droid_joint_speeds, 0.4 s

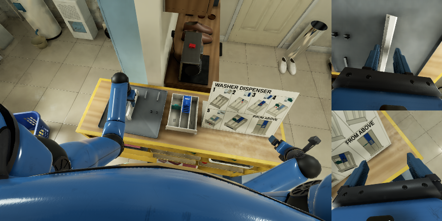R joints 55 -13 121 18 -74 153, 358 -498 190, 56 -28 -78, -46 -89 -2, 94. L joints 10 14 80 0 -95 -12, 517 294 88, -1 0 -100, 3 100 0, 36. Torso joints 845. Base. Head 9 63. Camera 92 10 907, 45 7 -89, 15 -99 0

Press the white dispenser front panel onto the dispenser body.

[0.00, 0.00, 0.00, 0.00, 0.00, 0.00, 0.00, -0.02, 0.15, -0.32, 0.00, 0.17, 0.02, 0.62, 0.000, 0.000, 0.000, 0.000, 0.00, 0.00]
